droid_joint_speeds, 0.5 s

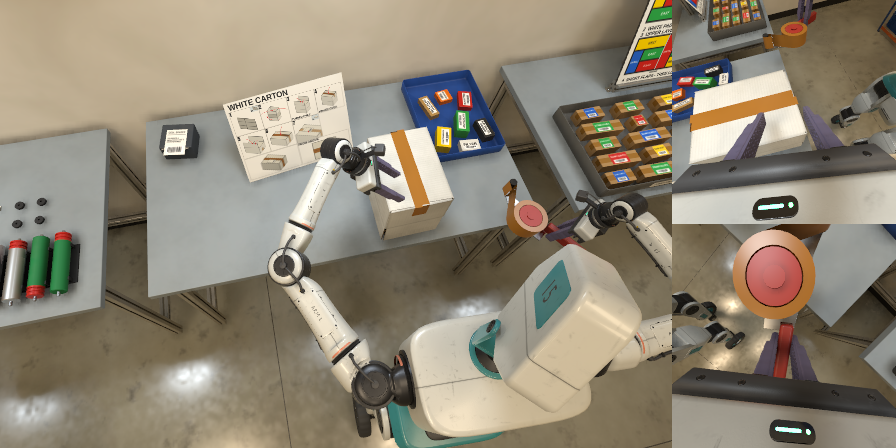R joints 60 90 -55 109 -83 81 -19, 402 -428 156, 17 17 -97, 61 -79 -3, 22. L joints 93 31 -74 66 -58 83 -56, 561 62 301, -5 -69 -72, -100 7 1, 70. Torso joints 400. Base. Camera 25 331 1264, 42 -7 -91, -15 -99 1

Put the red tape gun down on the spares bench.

[-0.02, -0.01, -0.02, -0.02, -0.05, -0.02, -0.08, 1.00, 0.00, 0.01, 0.00, 0.01, 0.01, 0.00, 0.00, 0.45, 0.000, 0.000, 0.000, 0.000]
